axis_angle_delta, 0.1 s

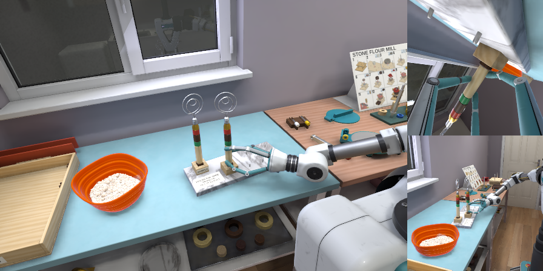R 604 -11 103, 62 78 0, -78 62 0, 41, tips 0 -15 198, 28 17 201, -29 17 201. Base. Camera -55 247 637, 82 -20 -53, -29 -95 -8

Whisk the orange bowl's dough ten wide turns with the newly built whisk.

position: 0.0 0.0 0.4; rotation: -0.17 -0.94 -0.31 0.1; gripper: 2.7; thumb: 0.0 1.5 -0.5; index: -1.3 -1.2 -0.4; middle: 1.3 -1.5 -0.4
base: 0.0 0.0 0.0
